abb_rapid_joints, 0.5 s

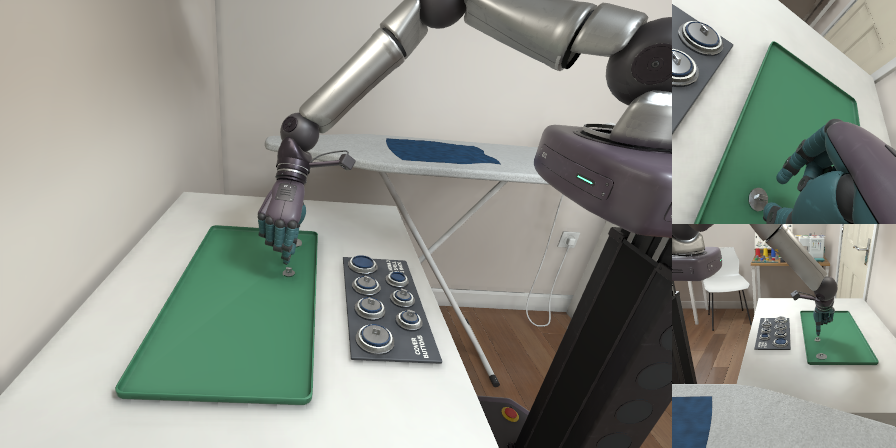R joints 39 77 33 73 3 45 -113, 565 -58 52, 0 0 -100, 12 99 0, 10, tips 15 29 125, 15 65 125, 7 43 74, -10 40 66, -21 39 59. Torso joints 781. Camera 492 576 433, -2 -90 -44, -100 -2 8
MoveAbsJ [39.0,77.4,33.0,73.5,3.5,45.4,-112.6], vmax, fine, tool0;
g_MoveTo 9.9;
Set_thumb [14.7,29.2,124.6];
Set_index [15.0,64.8,125.4];
Set_middle [6.7,43.3,73.9];
Set_ring [-9.7,40.0,65.9];
Set_little [-21.5,39.0,59.5];
Set_torso [781.4];

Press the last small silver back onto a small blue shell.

MoveAbsJ [38.2,81.4,32.6,70.7,2.9,44.5,-113.8], vmax, fine, tool0;
g_MoveTo 0.0;
Set_thumb [14.8,39.8,124.6];
Set_index [16.5,54.8,125.6];
Set_middle [6.6,43.4,74.1];
Set_ring [-9.7,39.9,65.9];
Set_little [-20.9,39.1,58.7];
